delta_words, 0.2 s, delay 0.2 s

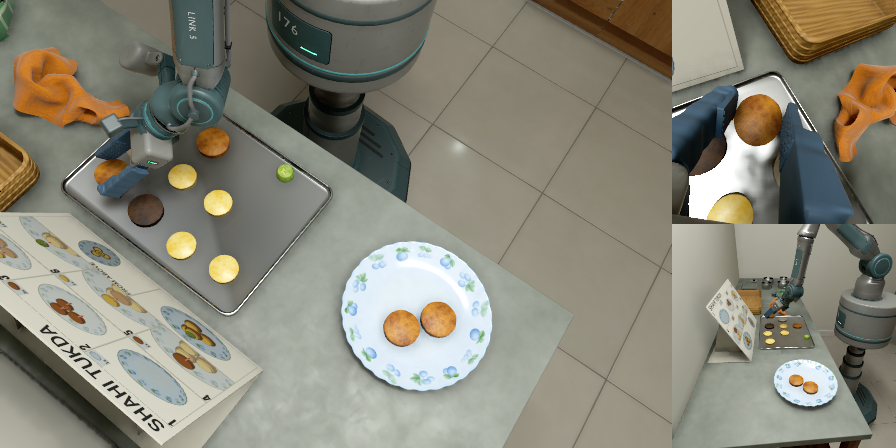R -304 865 485, -69 72 -4, -16 -9 98, 51. Camera 1745, 8 91 40, 100 -8 0

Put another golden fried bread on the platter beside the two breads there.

R right 89 up 11 near 38 ccw 13 close 1
